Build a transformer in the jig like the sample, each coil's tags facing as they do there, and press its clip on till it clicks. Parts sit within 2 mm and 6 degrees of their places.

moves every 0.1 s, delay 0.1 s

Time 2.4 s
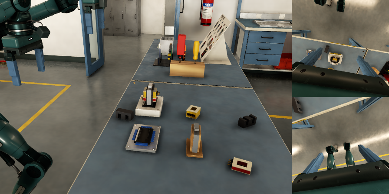C526 R413569427500600500479500402110e379539365 L452548497500600500520500598110e410526551

hold
B503500500
B509500501
B519501501
B528502502
B537502503
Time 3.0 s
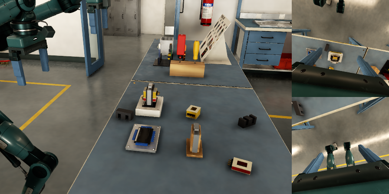C526 R416569427501600500479500402110e383539364 L455548496500600500520500598110e413526550

B545502503
B552502503
B558503504
B562503505
B565503505
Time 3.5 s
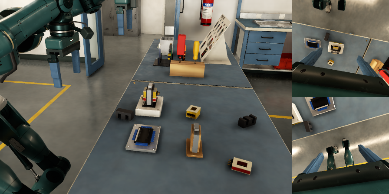C526 R446569424501600500481500402110e409539361 L484548494500600500518500598110e438526548

B568503505
B569504505
B568504505
B566503504
B563503504
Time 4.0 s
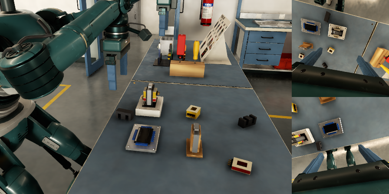C526 R484569421500600500482500402110e448539358 L520548492500600500517500599110e473526544

B558503504
B553502504
B546502503
B539502503
B531502502
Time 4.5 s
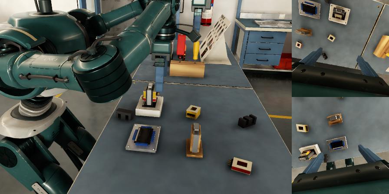C526 R513569418500600500484500401110e480539355 L549549490499600500515500599110e502526542

B522501502
B512500501
hold
hold
hold
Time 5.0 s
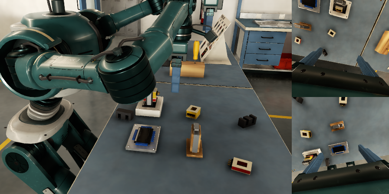C526 R521569418500600500484500401110e491539354 L557548489499600500515500599110e512526541

hold
hold
hold
R504500488e492493492 L504502496500493500495e500496497
R509500475e484485483 L509506492500485500491e500491492
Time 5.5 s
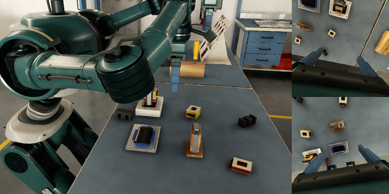C526 R521569418500600500484500401110e491539354 L557548489500600500514500599110e512526541

R514500460e478484478 L515511486500476500500e500487487
R518500451e476490477 L520516483500468500494e501486481
R520500446e477492479 L523522481499463501500e506494477
R521500444e480497482 L523526480499462501496
R520500447e486502487 L523530480499462502500
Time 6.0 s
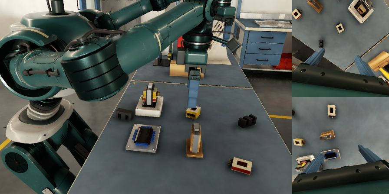C526 R530569393500600500484500401110e479533343 L566557481498600499459500591092e513521533

R517501452e491504491 L523533479498461502500
R513500464 L523534479496461502500
R509500476499500500500 L523536479495462503500
R504500489 L523538478493463503500
L524539478491463502500
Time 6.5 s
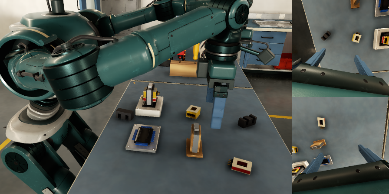C526 R538569373500600500484500401110e474534338 L579575470496600491409500541091e519529519

R500500500 L524540478489463501500
L524542478487463500500
L524543478485465498500
L524543480484467497500
L519538485487474496500
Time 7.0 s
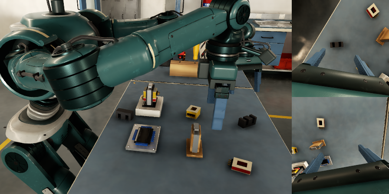C526 R538569373500600500484500401110e474534338 L592598458509595469403500474091e522544513

L513531489491483496500
L507520494495492497500
L502512499
L500506500
L500504500
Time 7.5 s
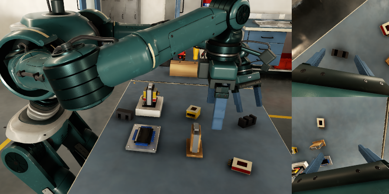C526 R538569373500600500484500401110e474534338 L596611454520590462411500454091e522552516

hold
hold
hold
L499511499500499500496
L499523498500499500484
L499528498
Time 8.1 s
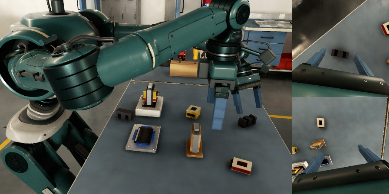C526 R538569373500600500484500401110e474534338 L596613454520590462412500453087e522554515

L500523500
L499513500
hold
hold
L500500500500500500460
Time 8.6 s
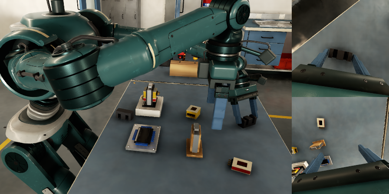C526 R538569373500600500484500401110e474534338 L596623453520590462412500453075e522559514

L500500500500500500460
L500500500500500500460
L500500500500500500490
L500500500500500500490
L500500500500500500490
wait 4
L493488498500505500500
